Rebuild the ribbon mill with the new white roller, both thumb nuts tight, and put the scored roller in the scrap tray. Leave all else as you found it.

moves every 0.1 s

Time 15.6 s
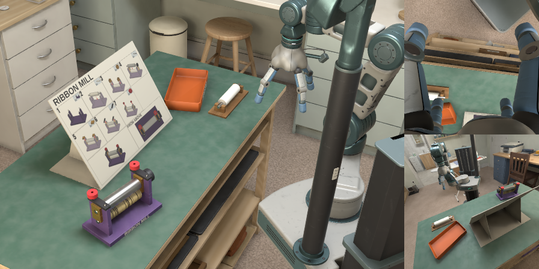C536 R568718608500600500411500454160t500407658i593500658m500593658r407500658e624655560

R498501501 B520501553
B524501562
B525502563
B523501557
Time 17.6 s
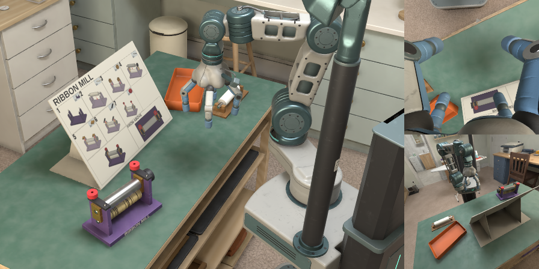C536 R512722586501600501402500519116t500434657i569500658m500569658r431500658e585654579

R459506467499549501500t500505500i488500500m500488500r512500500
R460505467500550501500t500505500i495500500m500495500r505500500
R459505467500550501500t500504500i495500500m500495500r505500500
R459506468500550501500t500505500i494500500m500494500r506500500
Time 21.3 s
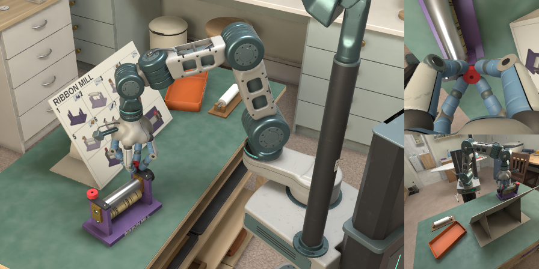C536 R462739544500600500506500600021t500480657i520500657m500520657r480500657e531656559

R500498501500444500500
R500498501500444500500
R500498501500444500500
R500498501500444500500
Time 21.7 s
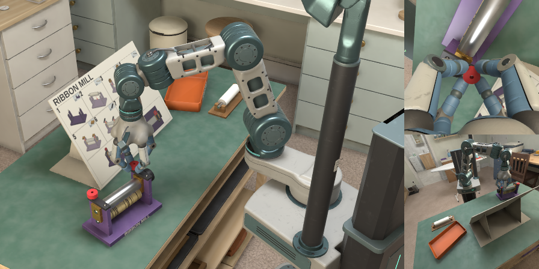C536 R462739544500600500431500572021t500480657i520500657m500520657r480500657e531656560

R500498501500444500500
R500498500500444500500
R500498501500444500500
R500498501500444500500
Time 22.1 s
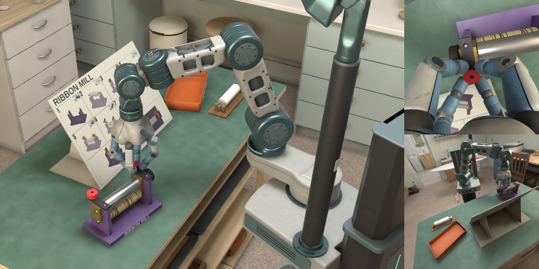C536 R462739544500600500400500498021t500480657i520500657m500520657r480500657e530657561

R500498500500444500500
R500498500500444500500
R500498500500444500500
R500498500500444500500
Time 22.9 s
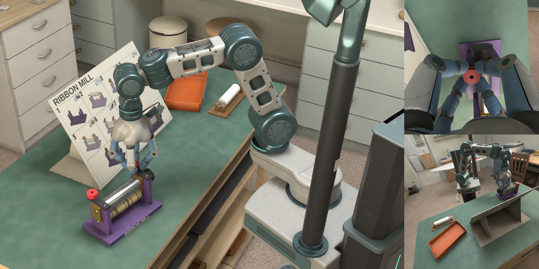C536 R462739544500600500510500401021t500480657i520500657m500520657r480500657e530659563

R500498500500444501500
R500498500500444501500
R500498500500444500500
R500498500501444500500
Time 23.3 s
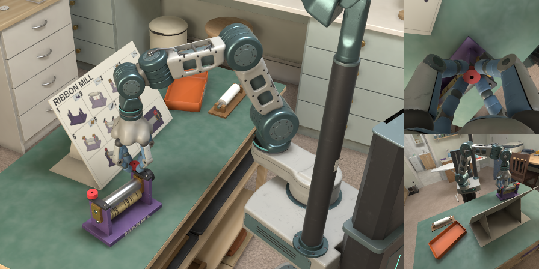C536 R462739544500600500580500440021t500480657i520500657m500520657r480500657e530659564

R500498500500448500500
R500498500500467500500
hold
R500499500500498501500
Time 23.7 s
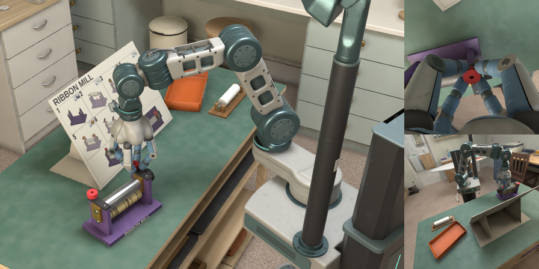C536 R462739544501600500599500486021t500480657i520500657m500520657r480500657e530660564

hold
hold
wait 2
R500498501500501500500t500508496i487500493m500487493r513500493
R500498501500504500500t500501500i501500500m500501500r501500500
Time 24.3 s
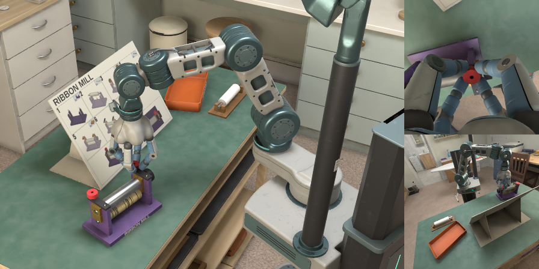C536 R462739544500600500599500486021t500480657i520500657m500521657r480500657e530660564

R500499500500514500500t500498500i502500500m500502500r498500500
R501499500500527500500t500496500i504500500m500503500r496500500e500502502
R501499500500542500500t500496499i503500499m500503499
R501500501500553500500
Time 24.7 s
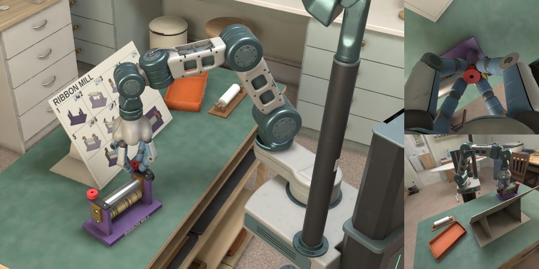C536 R462738544500600500586500450029t500476657i524500657m500524657r476500657e530660564

R500501500500557500500t500498500i502500500m500502500r498500500
R500500500500558500500t500498501r498500500
R500500500500559500500i502500501
R500500500500559500500
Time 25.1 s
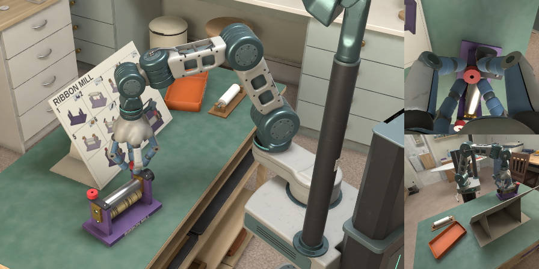C536 R462738544499600500519500402033t500474657i526500657m500526657r474500657e530659564

R500500499500558500500
R500500500499558500500m500501500
R500500500499559500500
R500500501500559500500
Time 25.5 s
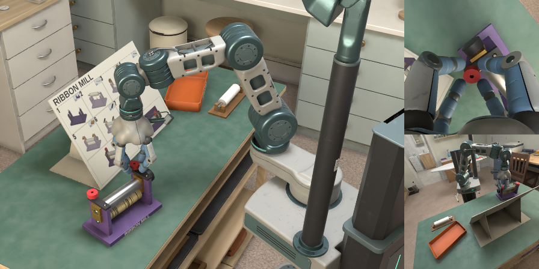C536 R462739544500600500437500422034t500473658i527500657m500527657r473500657e530658563

R500500500500558500500
R500500500500558500500
R500500500500558500500
R500500500500559500500
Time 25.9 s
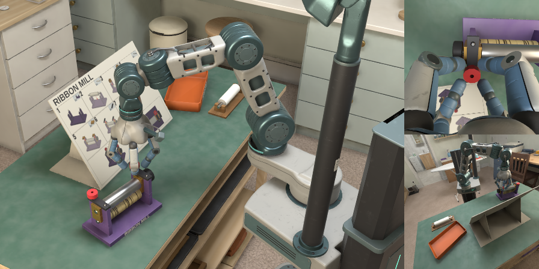C536 R462739544500600501400500497034t500473658i527500657m500527657r473500657e530657561

R501500500499559500500
R501499500499558500500
R500499500500558500500e500500499
R500500500500559500500
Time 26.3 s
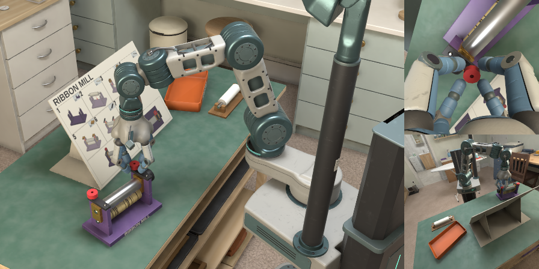C536 R462738544500600500433500574034t500473658i527500657m500527657r473500657e530656560

R500500501500559500500
R500500500500558500500
R500500499500558500500
R500500500500559500500
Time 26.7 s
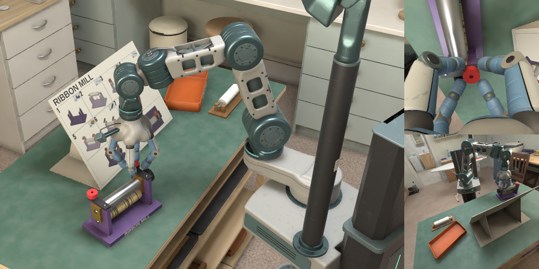C536 R462739544500600500512500599034t500473658i527500657m500527657r473500657e530656559

R500500501500559500500
R500500500500554501500
R500500500500534500500
R501499500500513500500
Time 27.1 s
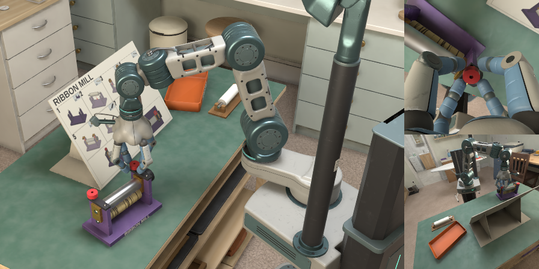C536 R462739544500600500575500566034t500473658i527500657m500527657r473500657e531655557

R500500500
hold
Rt500505500i495500500m500495500r504500500
R500500500500499500500m500490500
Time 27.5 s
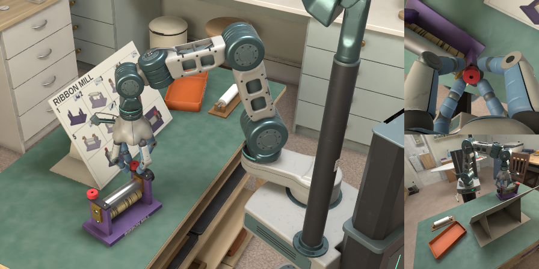C536 R462739544500600500576500564033t500474658i526500658m500526657r474500657e531655557

R501500500500498500500t500505500i495500500m500496500r504500500
Rt500505500i495500500m500496500r505500500
R500500500500496500500t500501500i495500500m500501500
R500500500501486500500i499500500r502500500
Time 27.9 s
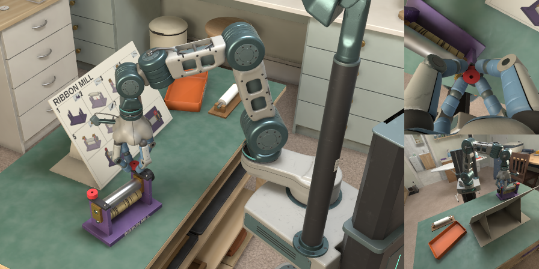C536 R462739544500600500574500567024t500479658i521500658m500522658r478500658e531655557

R500500500501474500500t500506497i493500497m500493497r506500497
R500500500500460500500t500511495i487500493m500486493r513500493
R500500500500448500500t500513494i481500490m500481491r518500491
R500499501500443500500r517500491
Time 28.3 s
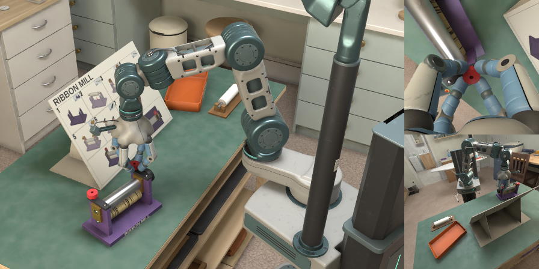C536 R462739544500600500528500596021t500480657i519500657m500520657r480500657e531655558

R500499501500442500500i483500491m500483492
R500499501500441499500
R500499501500441500500e499504507
R500499501500442500500
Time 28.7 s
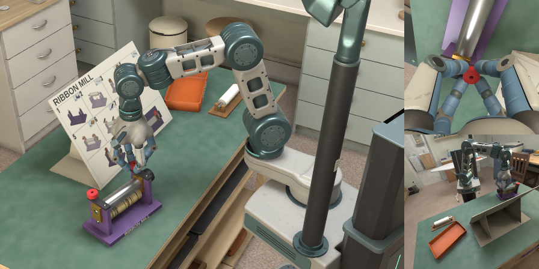C536 R462739544500600500445500583020t500480657i519500657m500520657r480500657e530656560

R500499501500442500500
R500499501500442500500
R500499501500442500500
R500499501500442500500
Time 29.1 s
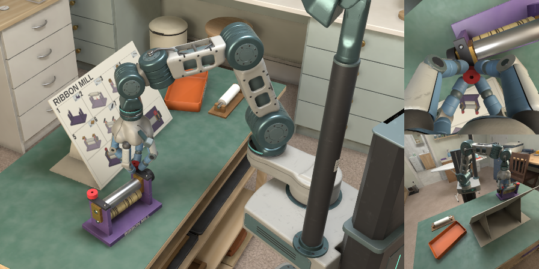C536 R462739544500600500401500513020t500480657i519500657m500520657r480500657e531657562

R500499501500442500500
R500499501500442500500
R500499501501442500500
R500499501501442500500
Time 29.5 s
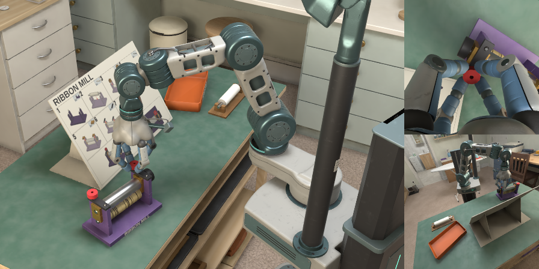C536 R462739544500600500425500433020t500480657i519500657m500520657r480500657e531658563

R500499501500442500500
R500499501500442500500
R500499500500442500500
R500499500500442500500
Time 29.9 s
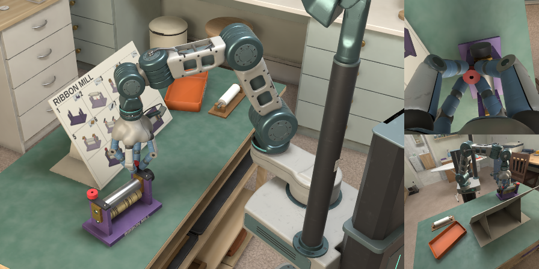C536 R462739544500600500501500400020t500481657i519500657m500520657r480500657e530659563

R500499500500441500500
R500499500500441500500
R500499500500442501500
R500499500500442501500
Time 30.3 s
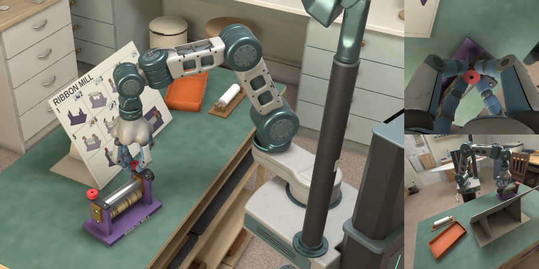C536 R462739544500600500577500436020t500481657i519500657m500520657r480500657e530659564

R500499500500446500500
R500499500500465500500
hold
hold
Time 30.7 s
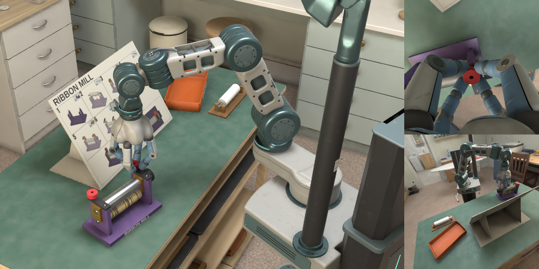C536 R462739544500600500599500483020t500481657i519500657m500520657r480500657e530660564

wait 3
R500498500
hold
hold
Rt500506498i491500496m500491496r509500496
R500498500500503500500t500499500i499500500m500499500r499500500
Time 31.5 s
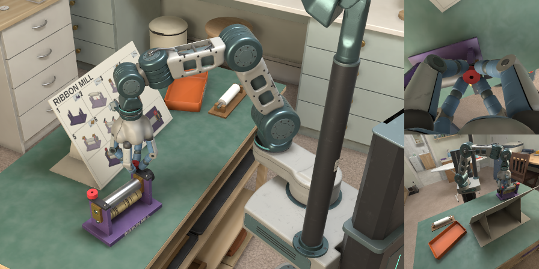C536 R462738544500600500598500482021t500480657i520500657m500520657r479500657e530660564

R500498500500514500500t500498500i502500500m500502500r498500500
R500499500500527500500t500496500i504500500m500504500r496500500
R500499500500542500500t500494499i506500499m500505499r495500499
R500500500500553500500t500495500m500506500r495500500
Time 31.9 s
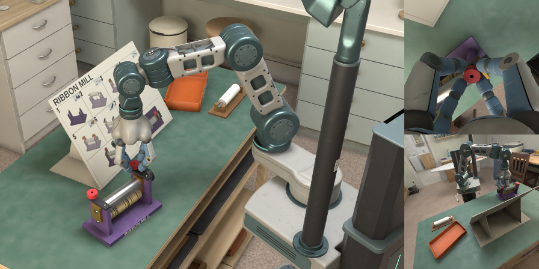C536 R462738544500600500579500439031t500475657i525500657m500525657r475500657e530659564

R501501500500558500500m500503500r498500500e499500500
R501500500500558500500
R501500501500558500500
R500500500500559500500
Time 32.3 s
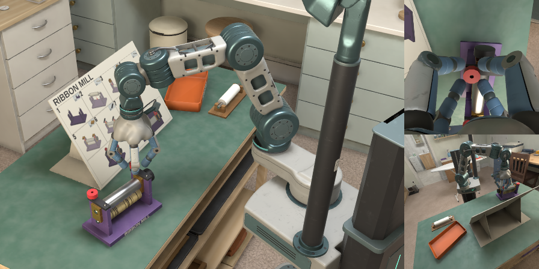C536 R462738544500600500505500400035t500473657i527500657m500527657r473500657e531659564

R500500500500559499500
R500500500500558500500
R500500500500558500500
R500500500500559500500
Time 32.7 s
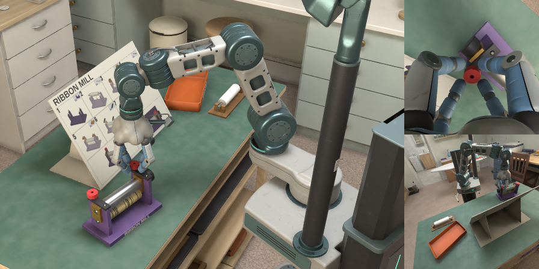C536 R462738544500600500427500431035t500473657i527500657m500527657r473500657e531658563

R500500500500559500500
R500500499500558500500
R500500500500558500500
R500500500499558500500e500500501
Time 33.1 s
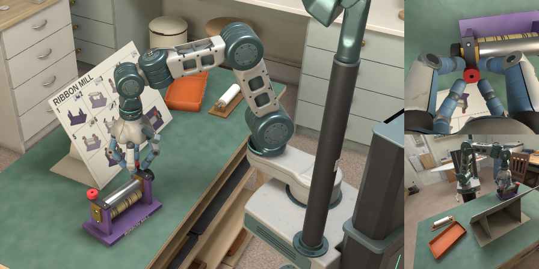C536 R462738544500600501401500510035t500473657i527500657m500527657r473500657e530657561

R500500500499559500500
R501499501500559500500
R500499500500558500500
R500500500500558500500
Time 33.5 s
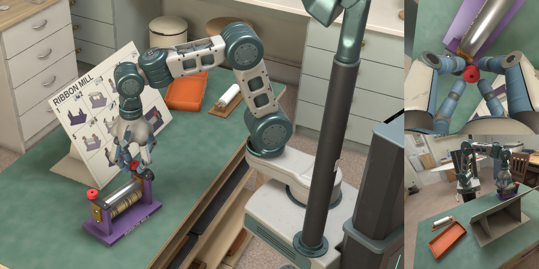C536 R462738544500600500443500582035t500473657i527500657m500527657r473500657e531657560

R500500501500559500500
R500500500500559500500
R500500499500558500500
R501500500500558500500
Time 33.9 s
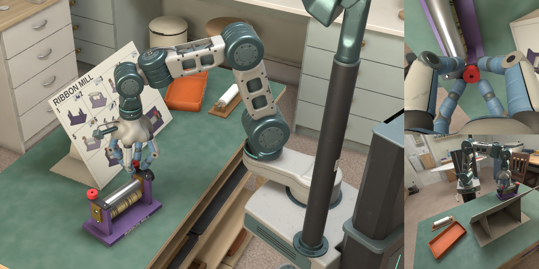C536 R462738544500600500526500597035t500473657i527500657m500527657r473500657e531656558

R500500500501558500500e501499498
R500500500501555500500
R500500500500535500500
hold
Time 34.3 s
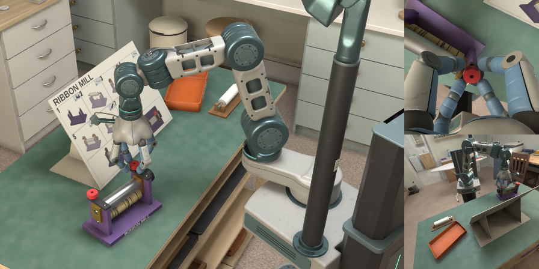C536 R462738544500600500578500562035t500473657i527500657m500527657r473500657e531655557

hold
R500500501500500500500
hold
Rt500505500i495500500m500494500r505500500
R500500500500499500500i491500500m500490500r509500500
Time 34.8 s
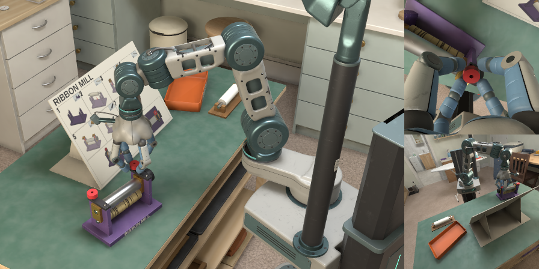C536 R462738544500600500578500562030t500475657i525500657m500525657r476500657e531655557

Rt500505500i494500500m500495500r504500500
R500500500500498500500t500505500i496500500m500495500r504500500
R500500500500496500500t500501500i499500500m500498499r501500500
R500500500500486500500t500504498i492500497m500491496r509500497
